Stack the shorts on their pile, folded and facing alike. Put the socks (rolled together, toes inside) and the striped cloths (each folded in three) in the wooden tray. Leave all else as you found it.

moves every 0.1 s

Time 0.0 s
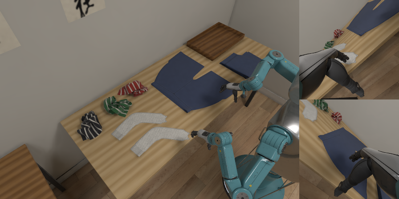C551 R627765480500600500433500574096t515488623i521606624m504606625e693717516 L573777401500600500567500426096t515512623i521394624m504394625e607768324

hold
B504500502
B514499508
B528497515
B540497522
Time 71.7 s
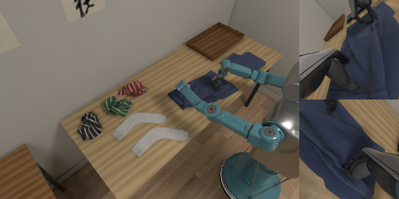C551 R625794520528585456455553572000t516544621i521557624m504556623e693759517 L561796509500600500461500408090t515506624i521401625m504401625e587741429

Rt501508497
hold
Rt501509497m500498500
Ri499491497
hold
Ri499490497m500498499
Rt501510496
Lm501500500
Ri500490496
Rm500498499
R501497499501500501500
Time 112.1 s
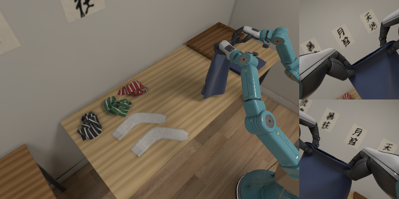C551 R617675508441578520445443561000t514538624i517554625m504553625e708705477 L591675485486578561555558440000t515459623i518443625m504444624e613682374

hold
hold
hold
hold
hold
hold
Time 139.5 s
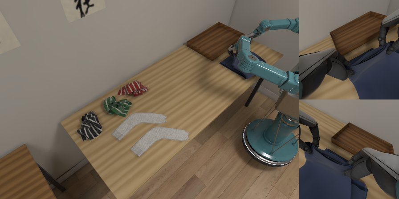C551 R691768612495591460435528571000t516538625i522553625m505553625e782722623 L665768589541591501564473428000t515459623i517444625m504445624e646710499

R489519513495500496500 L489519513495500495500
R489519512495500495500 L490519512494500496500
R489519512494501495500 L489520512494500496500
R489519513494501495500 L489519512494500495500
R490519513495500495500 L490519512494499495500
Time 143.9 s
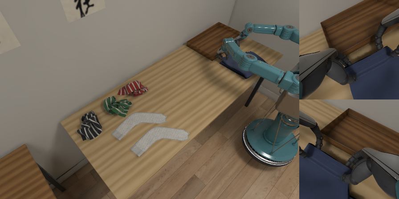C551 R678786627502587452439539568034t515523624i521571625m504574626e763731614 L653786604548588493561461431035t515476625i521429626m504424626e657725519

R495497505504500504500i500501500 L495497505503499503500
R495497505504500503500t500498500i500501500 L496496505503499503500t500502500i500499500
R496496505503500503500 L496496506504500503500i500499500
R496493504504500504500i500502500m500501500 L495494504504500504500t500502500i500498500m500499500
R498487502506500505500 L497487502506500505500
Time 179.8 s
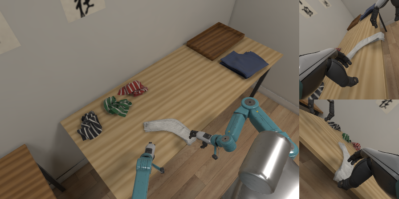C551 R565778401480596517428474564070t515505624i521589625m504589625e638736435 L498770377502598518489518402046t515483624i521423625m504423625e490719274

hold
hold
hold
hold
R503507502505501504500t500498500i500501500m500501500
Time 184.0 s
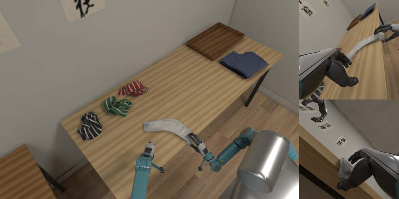C551 R561803417434518573488402513076t515502625i521594626m504593625e649782411 L498771378502598517489517402046t515483624i521423625m504423625e489719275

R500497500t500504500i500498500m500499500
R500496500t500499499i500502499m500498500
R500496500t500502500i500497500m500496500
R501497499
R503498497t500503500i500495500m500496500
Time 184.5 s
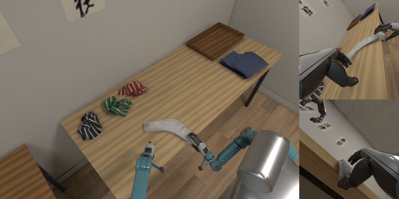C551 R561801417434517573488402513068t515506625i521589626m504588625e650781412 L498771378502598517489517402046t515483624i521423625m504423625e489719275

R504499495t500501500i500501500m500499500
R504499495t500506500i500498500m500498500
R504498496t500501500m500498500
R504498496t500502500i500499500m500499500
R503498496t500508500i500495500m500496500
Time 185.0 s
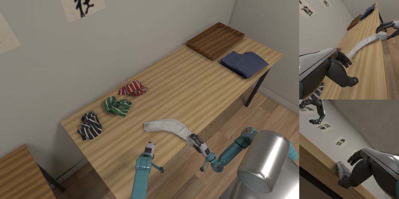C551 R563800415434518573488402513061t515510625i521586626m504585625e651781412 L498771378502598517489517402046t515483624i521423625m504423625e489719275

R503498497t500504500i501496500m500495500
R502498497
R502498497t500501500i500496500m500496500
R502498497i500499500m500499500
R503498498t500507499i500496499m500498499
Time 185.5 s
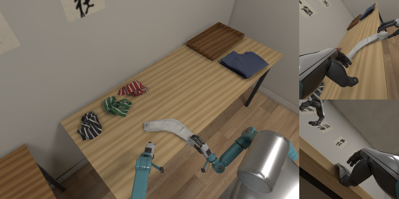C551 R565799413434518573488402513051t516514625i521581626m504580625e652781412 L498771378502598517489517402046t515483624i521423625m504423625e489719275

Rt500503500i500496500m500496500
R501498499t500503500i500497500m500498500
R500498499t500508499i500494500m500496500
R500498500t500504500i500496500m500496500
R500498500i500495500m500495500
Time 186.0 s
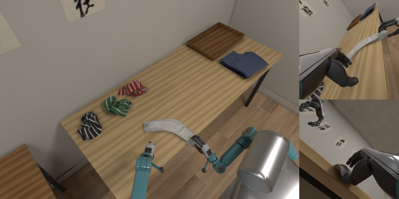C551 R565798413434517573488402513039t516522624i521575625m504576625e653781412 L498771378502598517489517402046t515483624i521423625m504423625e489719275

R500498500t500501500i500498500m500499500
R499499501t500508499i500494499m500498500
Rt500503500i500496500m500496500
R498500501t499502500i500496500
R498500501t499501500i500497500m500495500
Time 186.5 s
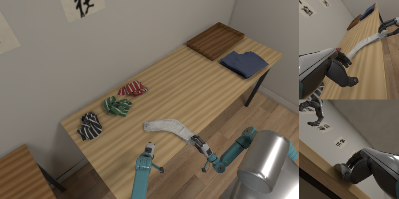C551 R565798413434517573488402513028t516527624i521569625m504571625e653781412 L498771378502598517489517402046t515483624i521423625m504423625e489719275

R499500502t499500500i500499500m499500500
R499500502t501505499i500497499m500499499
Rt500500501i500499500m500498500
R500501500t500503500i500497500m500496500
R500502500t500502501m500496501
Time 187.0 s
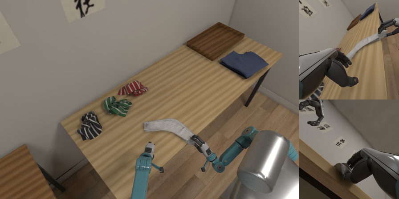C551 R564798414434517573488402513023t515528624i521565625m504566625e653781413 L498771378502598517489517402046t515483624i521423625m504423625e489719275

R500502500t500504500i500497500m500496500
R500502500t500504500i500496500m500495500
R500502499t500505500m500495500
R500502499t500504500i500496500m500495500
R500502500t500504500i500496500m500495500
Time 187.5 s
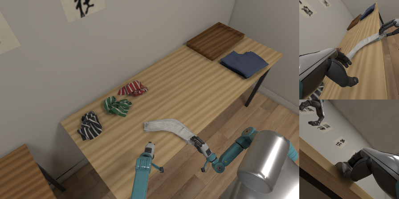C551 R564799414434517573489402513010t515534624i521560625m504559625e652781412 L498771378502598517489517402046t515483624i521423625m504423625e489719275

R500503501t500504500i500496500m500495500
Rt500504500i500496500m500495500
Rt500504500i500496500m500495500
Rt499505500i500496500m500494500
Rt500506500i500495500m500494499
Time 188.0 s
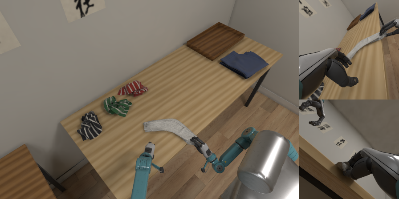C551 R564800414434517573488402513002t515538625i521556626m504554626e652782412 L498771378502598517489518402046t515483624i521423625m504423625e489719275

R500501501t500504500i500494500m500493499
Rt500502499i500493499m500497498
Rt500505498i500493498m500496498
Rt501515496i499492497m501493497
Rt502523492i498488495m501491496
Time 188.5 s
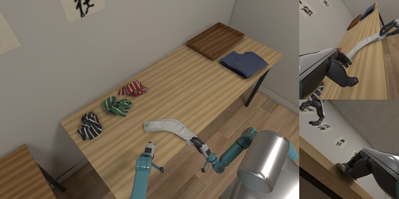C551 R564800414434517573488402513001t515536626i522552626m504553627e652782412 L498771378502598517489518402046t515483624i521423625m504423625e489719275

Rt502528490i498485494m501489495
hold
R499500501
R500498500499500499500e499496503
R501495499497500497500
R502493498496500497500
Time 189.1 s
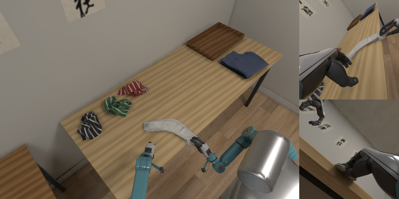C551 R565799413434520573486402515000t516538626i524552626m504553627e653780413 L498771378502598517489518402046t515483624i521423625m504423625e489719275

R502492497496500497500
R502492497493500494500t502527490i496485493m501489494
R502491498489500491500
R502490498488500489500i496484493
R502490498488500489500t502526490
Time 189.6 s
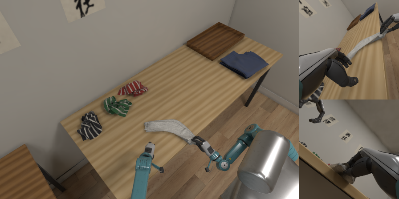C551 R566795412438539568474408529000t515539626i521553626m503550626e657777416 L498771378502598517489518402046t515483624i521423625m504423625e489719275

R502490497488500489500e504491509
R502491498488500489500e502491509
R501493500488500489500e501492508
R499495501488500490500e499492507
R498495502488500490500
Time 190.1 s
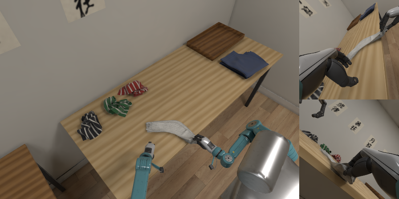C551 R567792411449564557457423548000t514539626i518554626m503550626e658773420 L498771378502598517489517402046t515483624i521423625m504423625e489719275

R498495503488500489500
R498496503488500489500
R498496502488500490500
R497496502488500490500
R497496503488500489500
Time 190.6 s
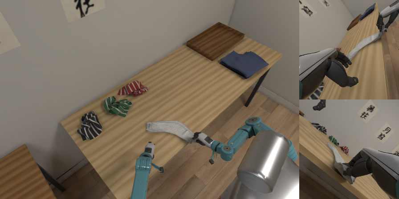C551 R566790412463584540444445562000t514539626i518554626m503550626e655769423 L498771378502598517489517402046t515483624i521423625m504423625e489719275

R498497503488500489500e490488508
R498497502488500490500
R497497502488500490500
R497497503488500489500
R497498504488500489500
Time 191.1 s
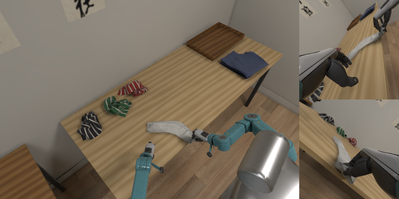C551 R566790412481596521435472571000t514539626i518554626m503550626e650764426 L498771378502598517489517402046t515483624i521423625m504423625e489719275

R496499505487500489500
R496500505486500488500
R495500505487500488500
R496500505487500488500e486490504
R496500505487500488500e486490503
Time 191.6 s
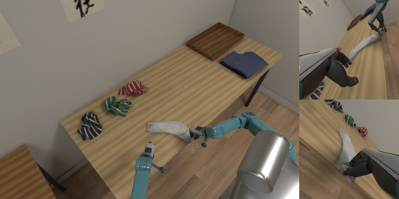C551 R564790414502600498433503574000t514539626i518554626m503550626e644759428 L498771378502598517489517402046t515483624i521423625m504423625e489719275

R496500505487500489500e486492502
R495501505487500489500
R495501505487500488500
R496501505487500488500
R496502505487500489500
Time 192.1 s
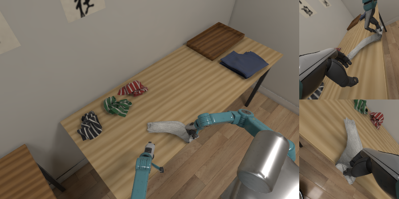C551 R563790416524594475437535569000t514539626i518554626m503550626e635756428 L498771378502598517489517402046t515483624i521423625m504423625e489719275

R496503505488500490500e485490500
R496504505488500490500e485486501
R496504505489501490500e484487499
R495504504488500490500e482488498
R496503504489500490500e482487498
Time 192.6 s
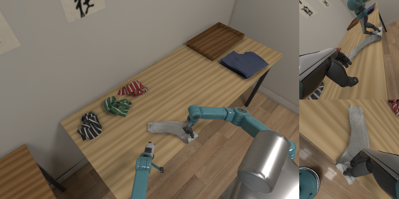C551 R561791417541579455446561559000t514539626i518554626m503550626e627750428 L498771378502598517489517402046t515483624i521423625m504423625e489719275

R498502503493500494500
hold
hold
hold
hold
R499501502501500500500
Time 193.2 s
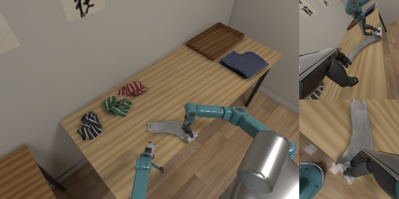C551 R561791418545574450450567555000t514539626i518554626m503550626e624748427 L498771378502598517489517402046t515483624i521423625m504423625e489719275

R498501503501500501500
R497501503501500501500
R497501503501500501500
R497501503502500501500
R497502503502500502500
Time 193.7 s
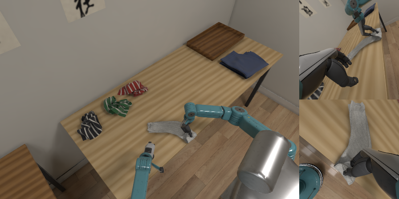C551 R559792420543576452449564557000t514539626i518554626m503550626e623748427 L498771378502598517489517402046t515483624i521423625m504423625e489719275

R498501502504500504500t502519493i502486495m501495497
R500500501506500505500t501510496i503492497m501499498
R500500500508500506500t500498498i502503499m501507499
R500500499508500507500t500502498i501498498m501502499
R500500500508500507500t499497499i500504499m500507500
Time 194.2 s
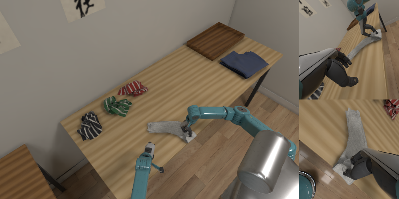C551 R558793420536585461443553563001t515538624i521555626m504554625e628749429 L498771378502598517489518402046t515483624i521423625m504423625e489719275

R500500500508500507500t500498499i500502499m500504500
R500500500508500507500t500494499i500507499m500506500
R500500500507500507500t500497500i500503500m500502500
R500500500507500507500t500495501i500504501m500504500
R500500500508500507500t500496501i500504501m500504500
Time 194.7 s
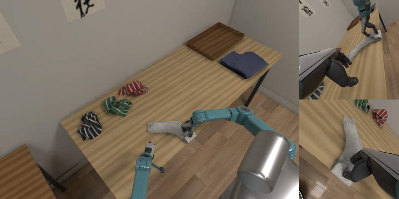C551 R558793421523594475437534569013t515533624i521561625m504561625e633751430 L498771378502598517489518402046t515483624i521423625m504423625e489719275

R500501501507500506500t500496500m500504500
R499501501505500505500t500498500
R499500501505500504500t500496500i500503500m500503500
R499500501505500504500t500498500
R499500501505500505500t500495500i500504500m500505500
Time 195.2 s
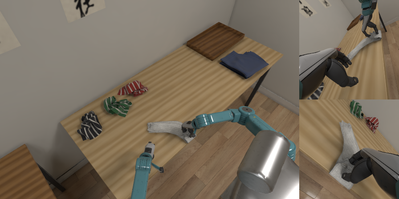C551 R557793422514598484434521572023t515528624i521566625m504566625e637752430 L498771378502598517489518402046t515483624i521423625m504423625e489719275

R499501501505500505500t500498500i500502500m500502500e505499502
R499501501505500504500t500495500i500505500m500505500
R499500501505500504500t500498500i500502500m500502500
R499500501505500504500t500495500i500505500m500505500
R499501501505500504500t500498500i500502500m500502500
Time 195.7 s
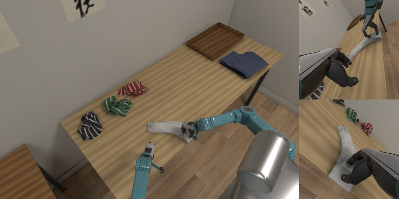C551 R556793423506600494433509574033t515523624i521571626m504571625e639752431 L498771378502598517489518402046t515483624i521423625m504423625e489719275

R499501501505500504500t500495500i500505500m500505500
R499501501504500504500
R500500501502500503500
R500500500
R500500500
hold
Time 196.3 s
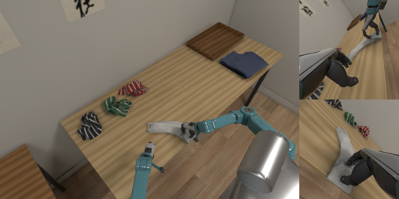C551 R556794423501600498433502574041t515519624i521575626m504575625e641753431 L498771378502598517489517402046t515483624i521423625m504423625e489719275

hold
hold
R500494500503500502500t501498500i500502500m500501500
R501489500505500504500t501497500m500502500
R501486499506500505500i500502500m500502500
R501486499505500505500t500498500i500502500m500502500
